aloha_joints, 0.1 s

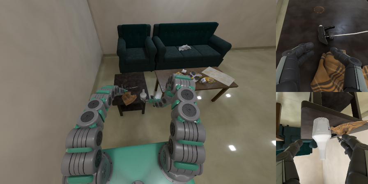R joints 13 26 2 28 -39 -21 -98, 707 -201 112, 74 36 -56, -44 90 0, 105, tips 0 -62 146, 12 60 147, -12 60 147. L joints -4 33 -3 11 4 -3 86, 923 97 57, 71 -11 -70, -15 -99 0, 44, tips 0 31 146, 12 -30 147, -12 -30 147. Camera 27 -8 1038, 65 -7 -76, -11 -99 0
[-0.063, 0.570, -0.044, 0.199, 0.069, -0.053, 1.499, 0.35, 0.000, 0.031, 0.146, 0.012, -0.030, 0.147, -0.012, -0.030, 0.147, 0.220, 0.454, 0.042, 0.488, -0.678, -0.365, -1.717, 0.83, 0.000, -0.062, 0.146, 0.012, 0.060, 0.147, -0.012, 0.060, 0.147]

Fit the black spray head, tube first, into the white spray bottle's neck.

[-0.063, 0.579, -0.043, 0.188, 0.068, -0.049, 1.496, 0.36, 0.000, 0.031, 0.146, 0.012, -0.031, 0.147, -0.012, -0.031, 0.147, 0.209, 0.459, 0.043, 0.481, -0.672, -0.363, -1.709, 0.84, 0.000, -0.062, 0.145, 0.012, 0.061, 0.147, -0.012, 0.061, 0.147]
